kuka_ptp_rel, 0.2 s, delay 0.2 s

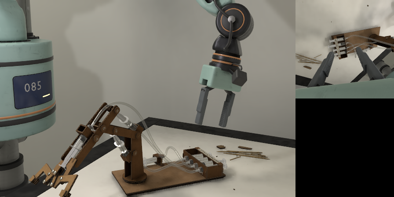R joints -15 66 -15 72 8 52 41, 664 34 130, -13 -16 -98, -61 -76 21, 58. Torso joints 242. Camera 856 -684 356, -43 87 -23, 89 45 1

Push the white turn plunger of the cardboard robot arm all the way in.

PTP_REL {A1 -0.15, A2 2.09, A3 0.21, A4 -2.51, A5 0.22, A6 0.46, A7 0.90}
